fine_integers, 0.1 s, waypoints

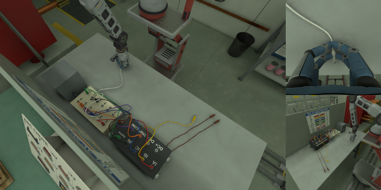R 442 -11 12, 1 1 -100, -3 -100 -1, 0, tips 18 -7 145, 18 1 145, -18 12 144, -18 -10 144. Base. Camera 862 500 830, -36 -28 -89, -64 77 1
44161,-1109,1237,-31282,438,-222,0,1814,-682,14467,1842,140,14465,-1842,1213,14406,-1842,-957,14436,0,0,0

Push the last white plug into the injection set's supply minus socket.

44226,-1109,871,-31388,517,-67,0,1818,2534,12258,1842,-4058,10765,-1842,-3027,11338,-1842,3284,11209,0,3,1
